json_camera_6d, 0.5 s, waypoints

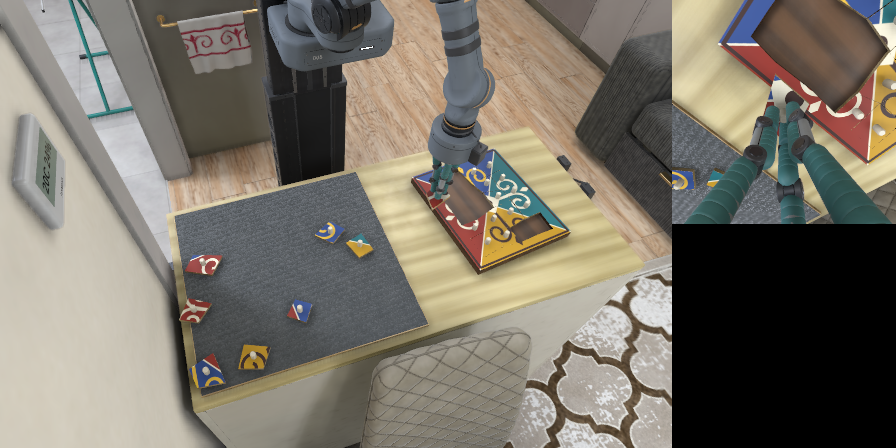R 244 -80 1095, -1 59 81, 95 -24 18, 10. Base. Camera 921, 0 -59 -81
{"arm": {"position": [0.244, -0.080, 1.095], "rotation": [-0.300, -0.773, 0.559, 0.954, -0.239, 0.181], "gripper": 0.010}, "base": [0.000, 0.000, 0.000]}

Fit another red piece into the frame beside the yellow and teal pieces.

{"arm": {"position": [0.354, -0.068, 1.120], "rotation": [-0.252, -0.781, 0.572, 0.968, -0.204, 0.147], "gripper": 0.000}, "base": [0.000, 0.000, 0.000]}
